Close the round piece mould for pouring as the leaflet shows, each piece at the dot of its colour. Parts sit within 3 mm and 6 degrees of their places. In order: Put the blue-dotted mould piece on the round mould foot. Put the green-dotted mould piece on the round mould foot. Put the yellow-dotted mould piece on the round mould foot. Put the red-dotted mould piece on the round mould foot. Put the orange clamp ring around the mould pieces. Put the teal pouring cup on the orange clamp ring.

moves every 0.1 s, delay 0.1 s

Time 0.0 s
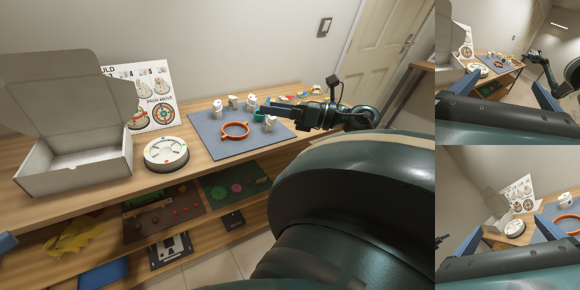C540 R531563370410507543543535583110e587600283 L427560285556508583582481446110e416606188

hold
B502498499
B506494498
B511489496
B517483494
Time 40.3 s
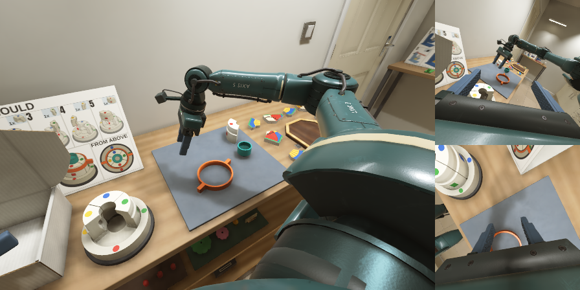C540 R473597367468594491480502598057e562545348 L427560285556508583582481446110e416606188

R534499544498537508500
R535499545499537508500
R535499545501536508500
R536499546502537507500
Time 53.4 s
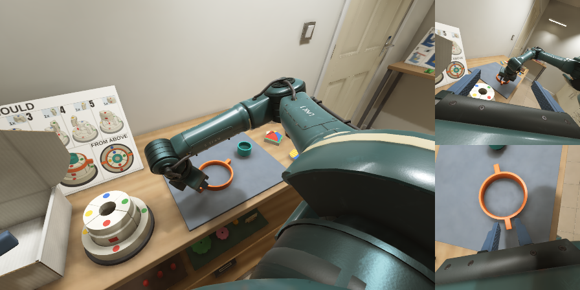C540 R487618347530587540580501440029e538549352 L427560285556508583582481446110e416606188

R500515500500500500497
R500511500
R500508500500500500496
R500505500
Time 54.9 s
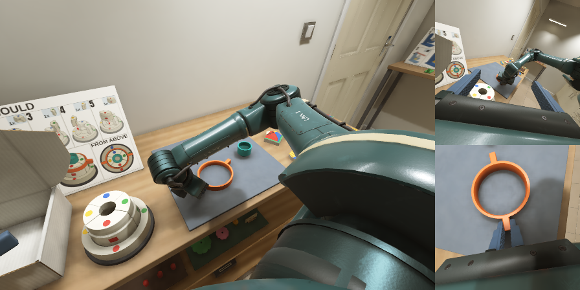C540 R487625347530587540580500440013e536553351 L427560285556508583582481446110e416606188

R499476499501498500500
R497463499501495500500
R493455498500487500500
R490453496500479500500e504475501
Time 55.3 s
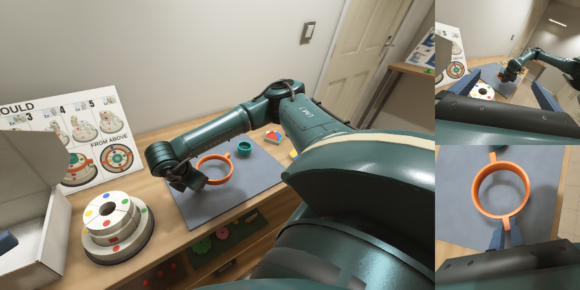C540 R486615347528586542582501443013e538549351 L427560285556508583582481446110e416606188

R486458493500472499500e504477501
R482467492500466499500e506481500
R481481491500463500500e508488499
R481492490501463500500e509493499
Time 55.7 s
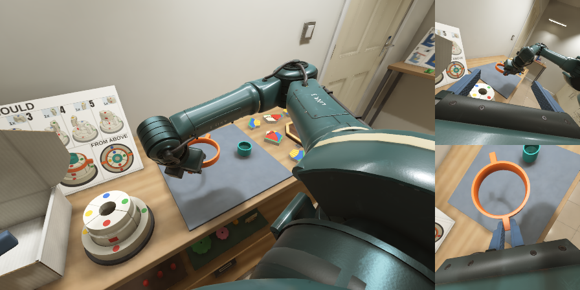C540 R480598344510587549598500479013e541540352 L427560285556508583582481446110e416606188

R480498490501463500500
R480500489500463500500
R481500488500463500500
R481500487500462500500
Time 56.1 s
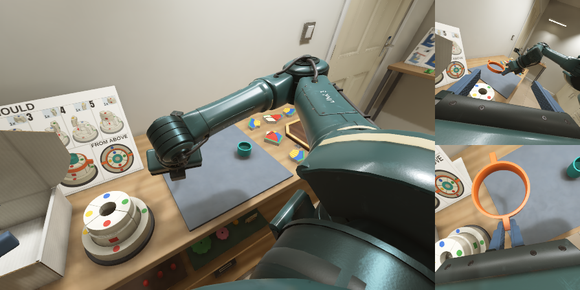C540 R472596340483587547594500534013e545538352 L427561285556508583582481446110e416606188

R481500487500463500500
R482500486500463501500e516497497
R483499486500463501500
R483499486500462500500
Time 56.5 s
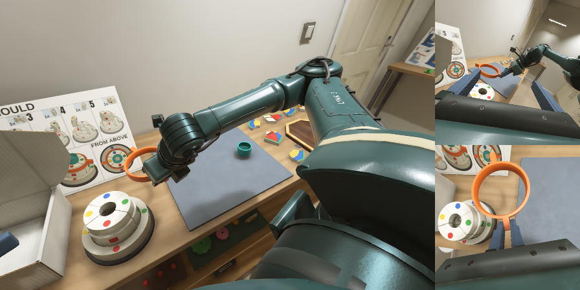C540 R464596334461587530562500579013e552538351 L427561285556508583582481446110e416606188

R483499486501463500500
R484500486501463500500
R485500485500463500500
R486499486500466501500e490496501
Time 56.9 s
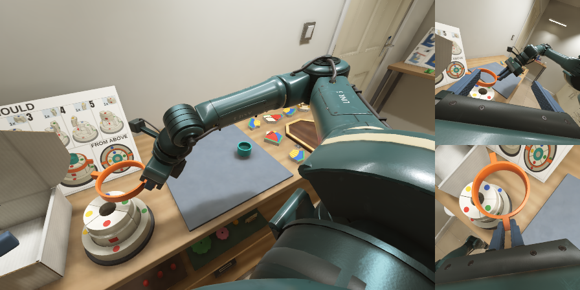C540 R457596328451587505510500599013e554538350 L427561285556508583582481446110e416606188

R489500489500472501500
R492502492500478500500
R496502494500486500500
R498502497501493501500
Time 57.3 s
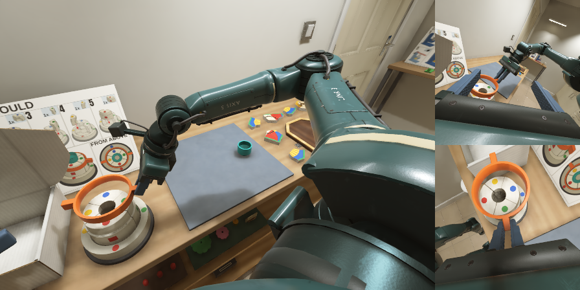C540 R452595323453587484468501595013e549536351 L427559285556508583582481446110e415606188

hold
hold
hold
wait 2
R500503500
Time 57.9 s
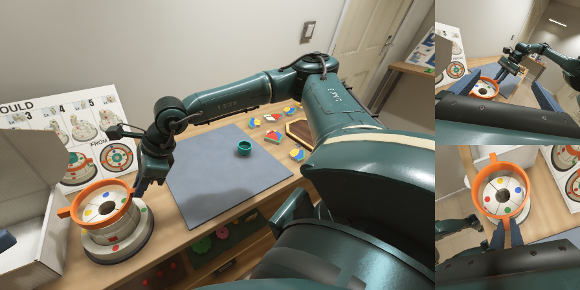C540 R451596322454587481462500593013e549537351 L427560285556508583582481446110e415606188

R500508500
R500513500500500499500
R500515501
R499514501
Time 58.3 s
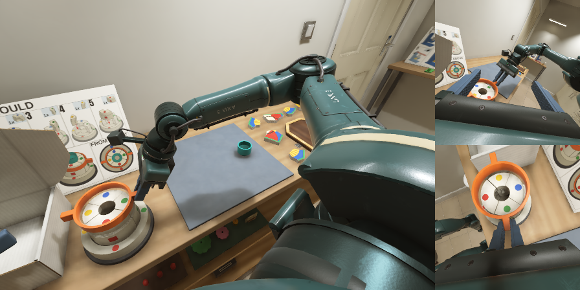C540 R451600322454587481462500593013e548538351 L427560285556508583582481446110e415606188

R500512500
R500509500
R500506500
R500505500
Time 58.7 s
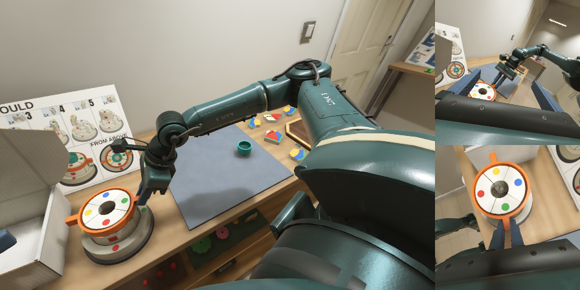C540 R451605322454587481462500593013e547540351 L427560285556508583582481446110e415606188

R500504500
R500502500
R500501500
hold
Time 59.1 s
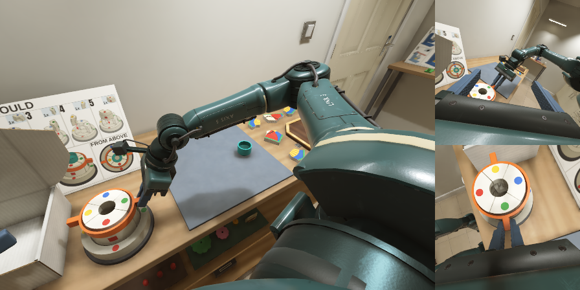C540 R451606322454587481462500593013e547541351 L427560285556508583582481446110e415606188

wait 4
R500501500500500500517
hold
hold
hold
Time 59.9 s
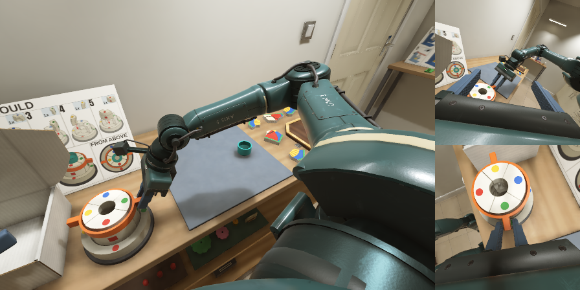C540 R451606322454587481462501593026e547541351 L427560285556508583582481446110e416606188

hold
hold
R500497500
R500492500
R501485501
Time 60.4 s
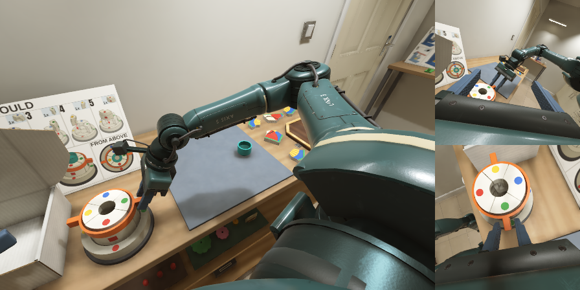C540 R451605322454587481462500593030e547541351 L427560285556508583582481446110e416606188

R504477503500501500500
R511478511500504500503e518489497
R521486521500509501500e532493494
R532495530499513502513 Le502499499
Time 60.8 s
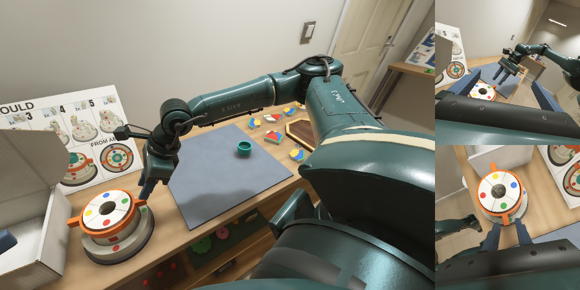C540 R454598325453587483466500594033e551538351 L427560285556508583582481446110e416607188

R542499539499517503500
R547500544499519503523
R548499545500520503500
R548500545500520502523
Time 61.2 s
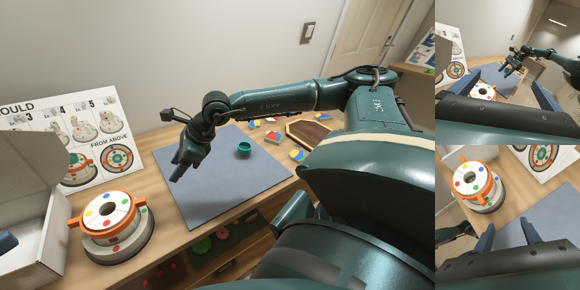C540 R472597342446584495492500600059e573540343 L427560285556508583582481446110e416606188

R548500546500519502500
R549500546501519503508
R549500546501520503500e530504469
R549499546501520503500e524505472
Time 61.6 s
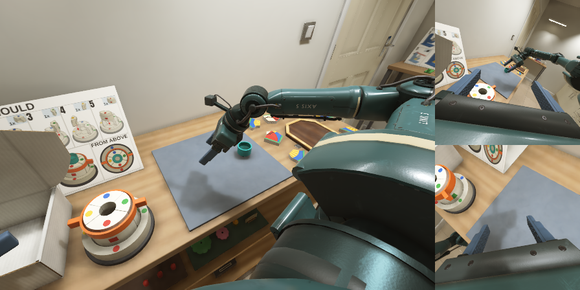C540 R493597362444582512520500598080e591541330 L427560285556508583582481446110e416606188

R549499546501520503500e518504476
R548505544501519502500e514503481
R546514542501518502500e509502487
R538521536502515502500e505503492
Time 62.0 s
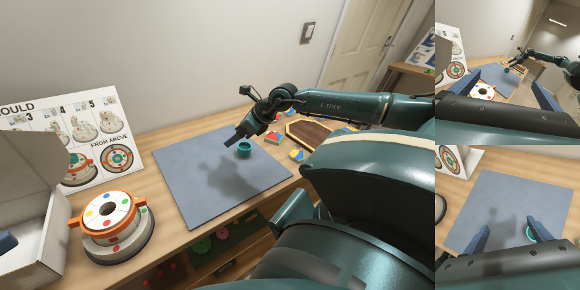C540 R513598382446579528548501588080e600543320 L427560285556508583582481446110e416606188

R529525526502512501500e501501498
R519522516501508500500
R509514508
R503507504
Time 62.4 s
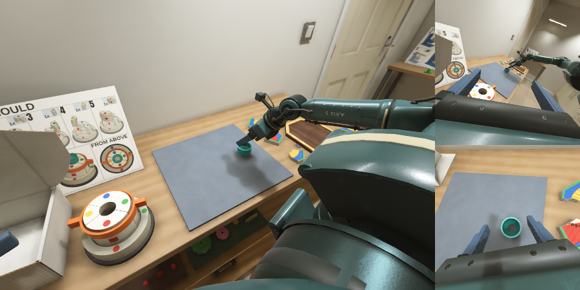C540 R525608392450578538560500580080e601544318 L427561285556508583582481446110e416606188

hold
hold
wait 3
R499504499
R499509499500501500496
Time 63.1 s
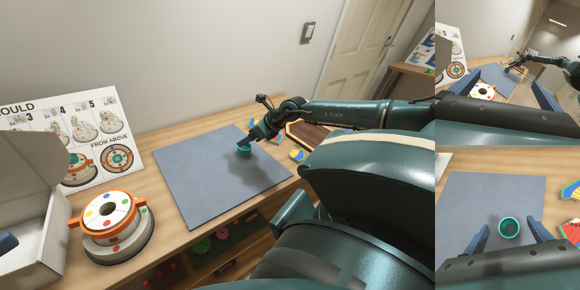C540 R525609392450578538561500580080e601543319 L427561285556508583582481446110e416606188

R500516499
R500520499500500500494
R500520499
R499517500500500500496
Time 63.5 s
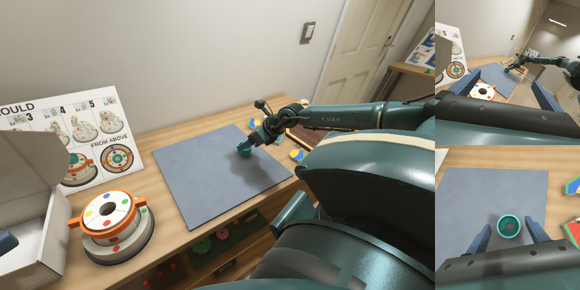C540 R525615392450578538561500579072e600543321 L427561285556508583582481446110e416606188

R500513500
R500509500500500500496
R500506500
R500503500
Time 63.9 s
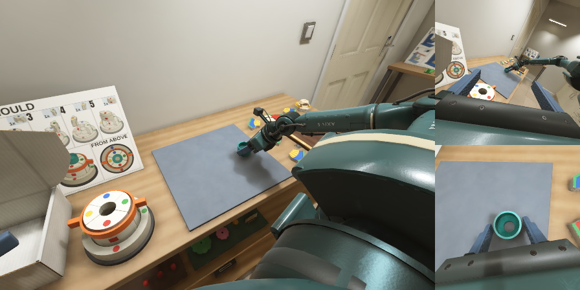C540 R524621392450578538561500579064e598543323 L427561285556508583582481446110e416606188

R500501500
hold
R500500500500500500494
hold
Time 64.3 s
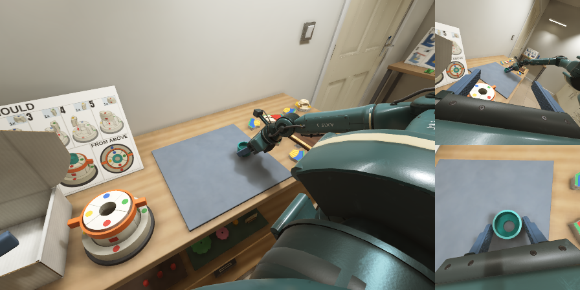C540 R524621392450578538561500579064e598543323 L427561285556508583582481446110e416606188

R500500500500500500494
hold
R500500500500500500494
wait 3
R500496500
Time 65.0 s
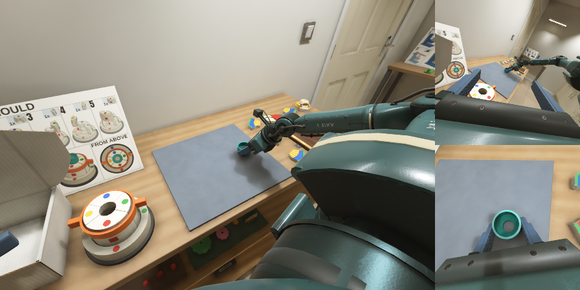C540 R524621392450578538561500579053e598543323 L427561285556508583582481446110e416606188

R500490500
R498477498
R494464494
R483454485e508503488
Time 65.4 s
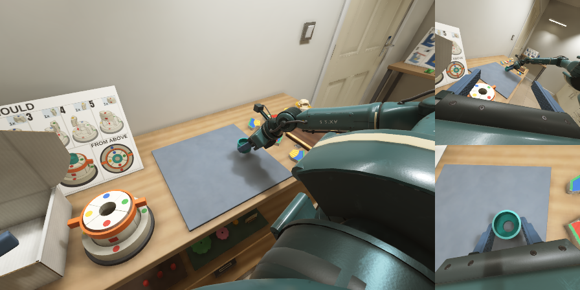C540 R524615391450578538561500579053e599543321 L427561285556508583582481446110e416606188

R471452476e505503493
R460457468e499502501
R454467462
R450479460
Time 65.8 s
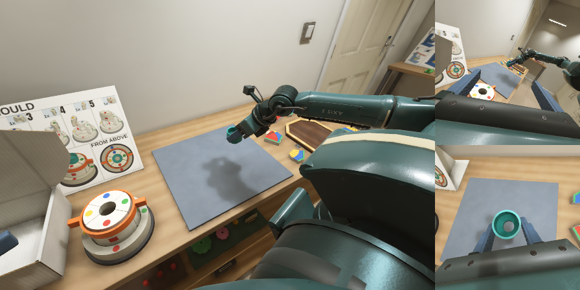C540 R511596380451578538561500579053e601543318 L427560285556508583582481446110e416607188

R449491459
R449498458
R449500458
R449501458
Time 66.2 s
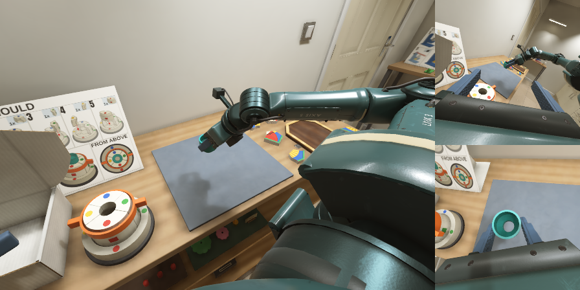C540 R489592362451578538561499579053e592542329 L427561285556508583582481446110e416606188

R449500458
R450500458e438493535
R449500458e429492532
R449500458e423493525
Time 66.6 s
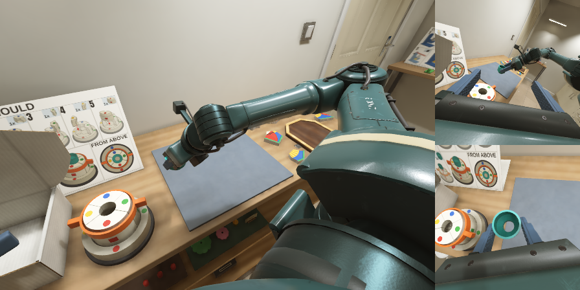C540 R468592344451578539561499579053e569540345 L427561285556508583582481446110e416606188

R450500459499500501500e423498515
R451500459e421499505
R453500460e425499498
R457499464
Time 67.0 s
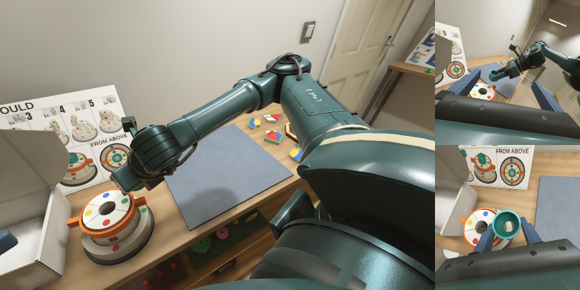C540 R447591326450578538561500579053e536537352 L427560285556508583582481446110e416606188

R465500470
R477502480
R487502488
R495502495
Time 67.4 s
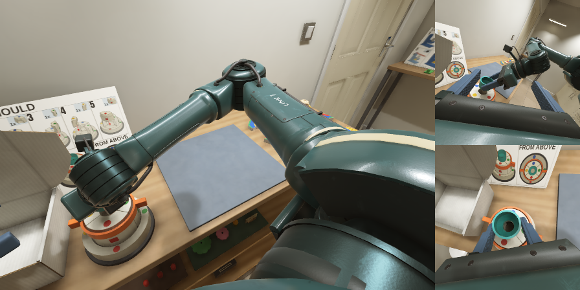C540 R434593315450578538561500579053e513539348 L427561285556508583582481446110e417607188

R499502499
hold
hold
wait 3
R500503501
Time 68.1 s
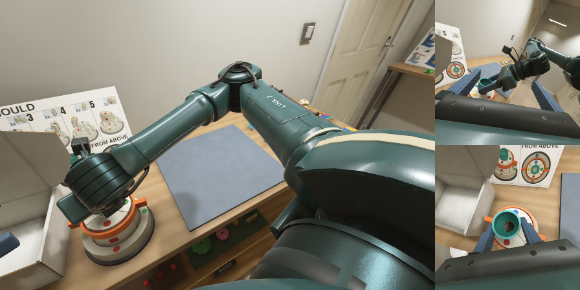C540 R433593314450578538561500579053e511540347 L427561285556508583582481446110e416607188

R501508502500500499500
R502511503
R502511502501500499500
R502510501
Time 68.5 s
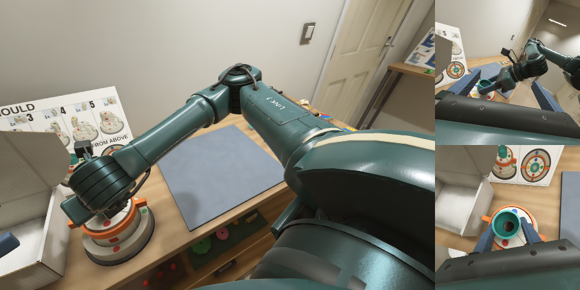C540 R433596315451578538561500579053e512541348 L427561285556508583582481446110e416607188

R500507500
R500505501
R500504500
R500503500
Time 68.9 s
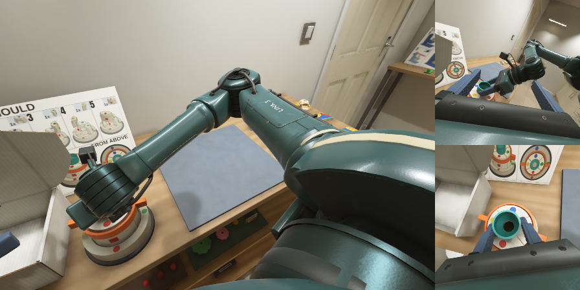C540 R434599315451578539561499579053e512543348 L427561285556508583582481446110e416607188

R500502500e498498499
hold
hold
hold
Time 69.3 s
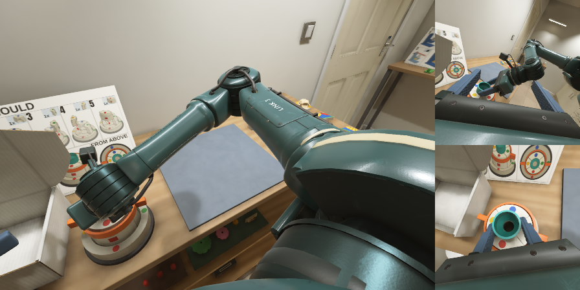C540 R434599315451578539561499579053e511542348 L427560285556508583582481446110e416606188

hold
hold
R500501500500500500519
hold
hold
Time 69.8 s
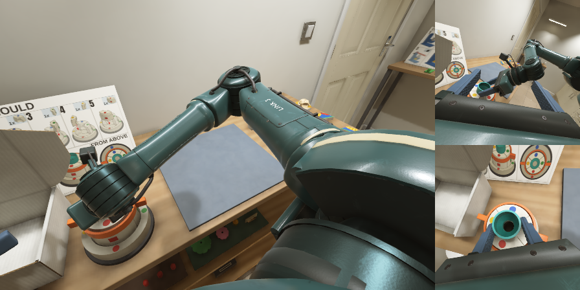C540 R434599315451578539561499579059e511542348 L427560285556508583582481446110e416606188

hold
hold
hold
R500498500
R500495500
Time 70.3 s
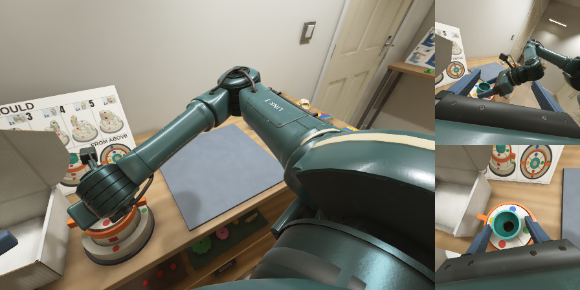C540 R434599315451578539561499579072e511542347 L427560285556508583582481446110e416606188

R500487500500500500507
R501476499
R504467497500500500522
R508461494e504477500
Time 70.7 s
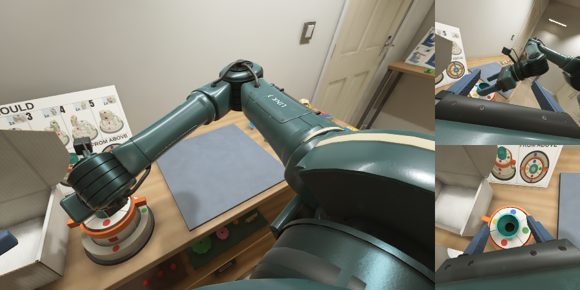C540 R434592315451578539561499579084e512539348 L427560285556508583582481446110e416606188

R515460488500500500520e505475500
R522461482e505475499
R526466480500500500505
R525473481
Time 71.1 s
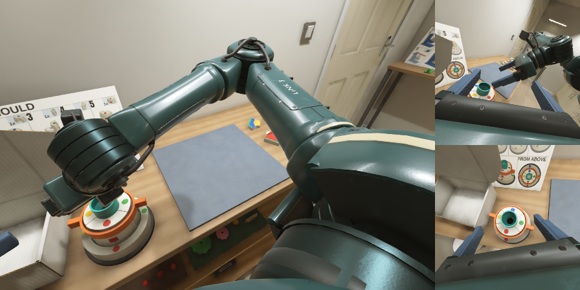C540 R441575309450578539561499579110e514530348 L427561285556508583582481446110e416606188

R519483485
R511491491
R505497496
hold
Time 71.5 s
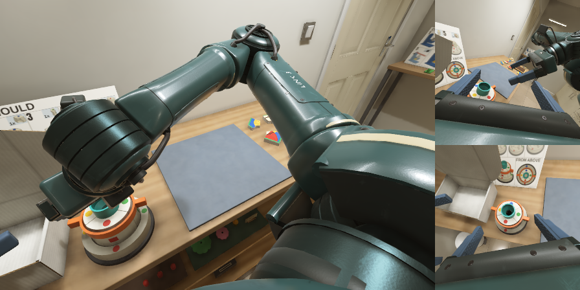C540 R448569304450578539561499579110e515524347 L427560285556508583582481446110e416606188

hold
hold
hold
hold
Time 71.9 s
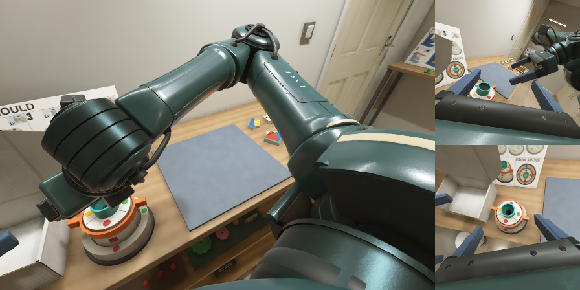C540 R449569304450578539561499579110e515524347 L427560285556508583582481446110e416606188

hold
hold
hold
hold
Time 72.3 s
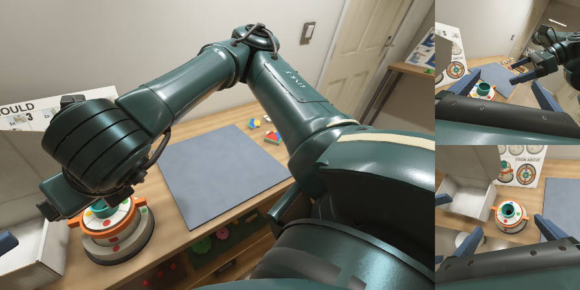C540 R449569304451578539561499579110e515524347 L427560285556508583582481446110e416606188

done
